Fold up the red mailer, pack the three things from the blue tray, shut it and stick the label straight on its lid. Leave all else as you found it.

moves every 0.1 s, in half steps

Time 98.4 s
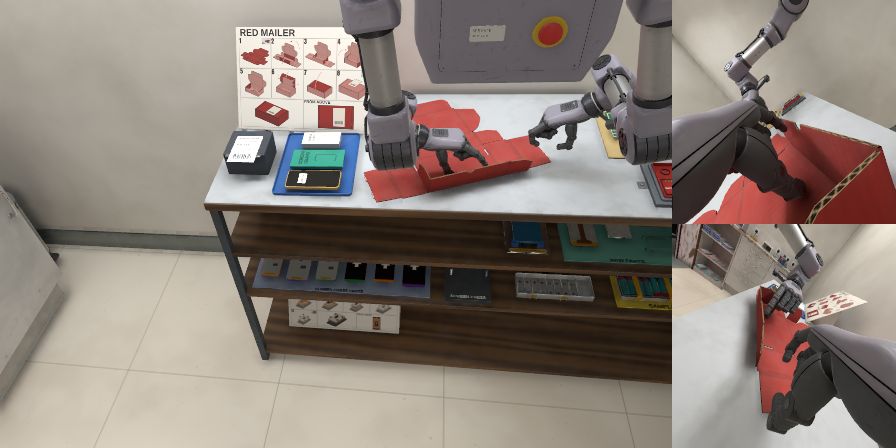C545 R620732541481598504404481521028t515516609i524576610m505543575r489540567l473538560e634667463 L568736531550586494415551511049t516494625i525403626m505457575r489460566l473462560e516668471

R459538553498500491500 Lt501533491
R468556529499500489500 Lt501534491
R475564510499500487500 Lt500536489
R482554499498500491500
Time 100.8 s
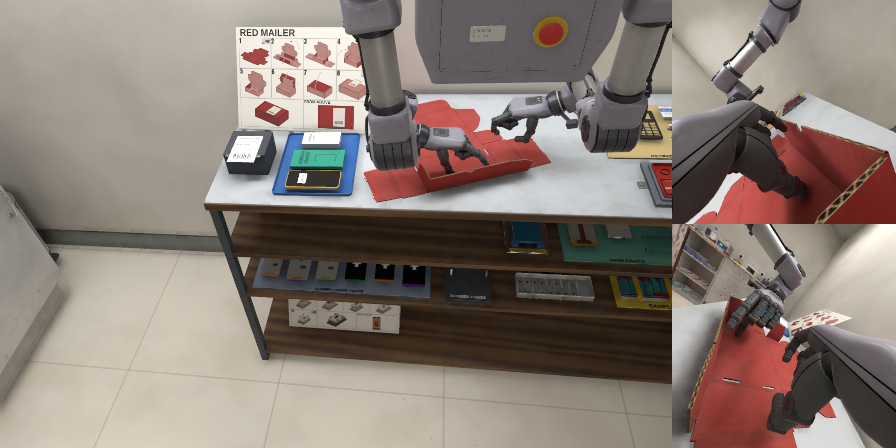C545 R595730552459591509411458519029t515516609i524576610m505543575r489540567l473538560e621668473 L568736531551586494415551511051t516495626i525403626m505457575r489460566l473462560e517668471

R438520508503500511500
R445536504500500506500
R453544504
R467544501
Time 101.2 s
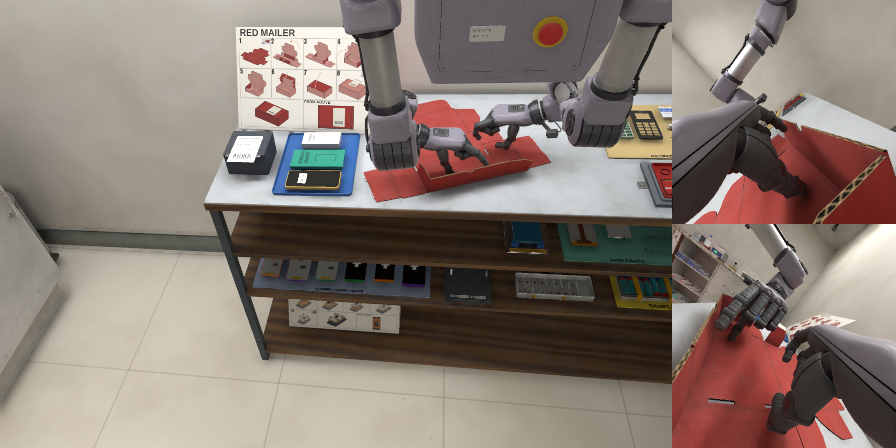C545 R584736554454588510414453519029t515516609i524576610m505543575r489540567l473538560e615668478 L568736531551586494415551511050t516495626i525403626m505457575r489460566l473462560e517668471

R477540500
R488524499
R497506497 Lt499534489
R516480496497500495500
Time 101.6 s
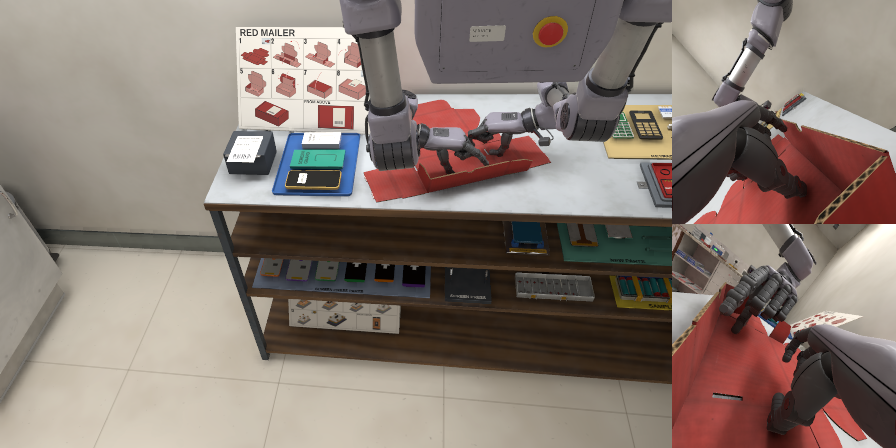C545 R582741554454588510414453519029t515516609i524576610m505543575r489540567l473538560e614667481 L568736531551586494415551511050t516495627i525403626m505457575r489460566l473462560e517668471

R535460495492498492500
R540468496483494485500 Lt500534489
R538488498475492477500 Lt500533490
R531498502474492474500 Lt500532490
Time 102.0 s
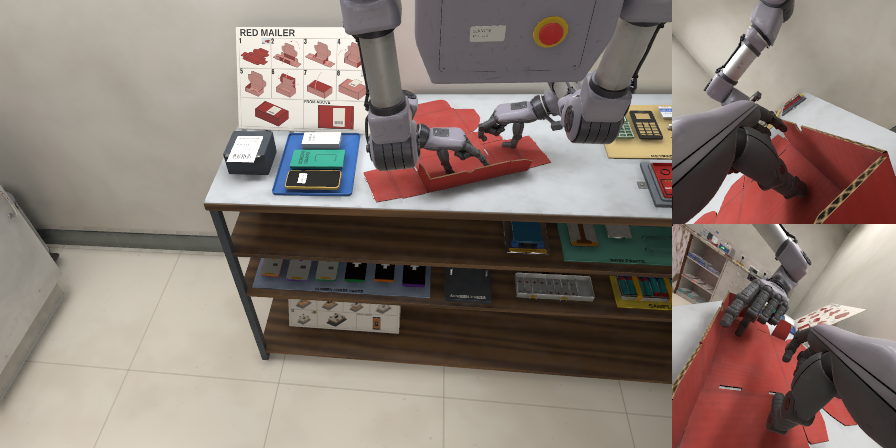C545 R591735553464593499408465520029t515516609i524576610m505543575r489540567l473538560e615667480 L568736531551586494415551511050t516495626i525403626m505457575r489460566l473462560e516668471

R531502500474492474500 Lt500531491
R533502499474490474500
R531500500476492475500 Lt500531491
R516500500484496483500
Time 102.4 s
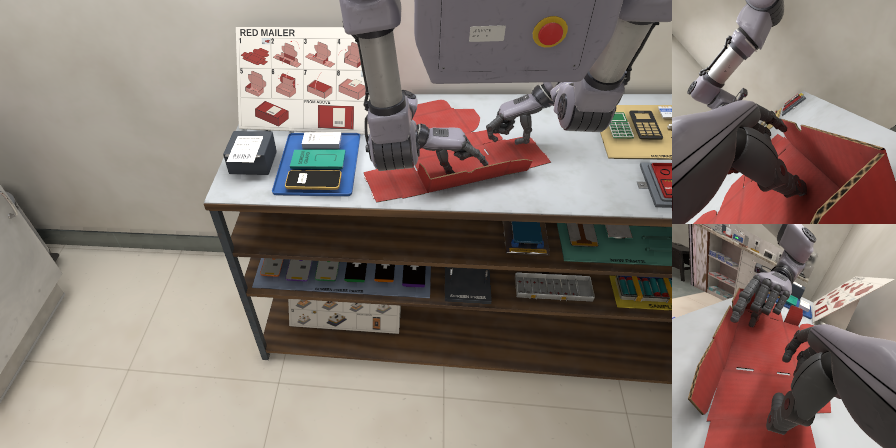C545 R599735553483596480403487519029t515516609i524576610m505543575r489540567l473538560e614666488 L568736531550586494415551511049t516494627i525403626m505457575r489460566l473462560e516668471

R505502497 Lt500531491
R499502498498498499500
R497502497t500504500i500498500 Lt500529492
Rt500507500i499495500
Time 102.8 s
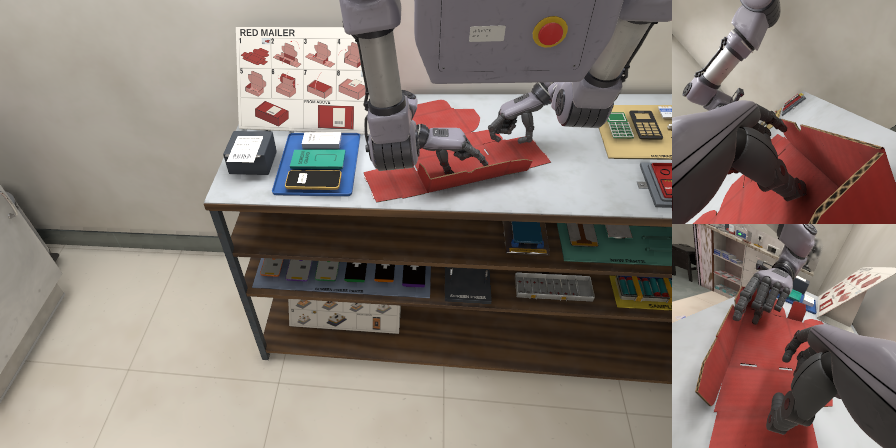C545 R600735553486596476402490518028t515517609i524576610m505543575r489540567l473538560e614665490 L568736531550586494415551511050t516494626i525403626m505457575r489460566l473462560e516668471

Lt501527493
Ri499495500 Lt501525494
Ri499495500 Lt501524494
Rt500501500i499495500 Lt501523495
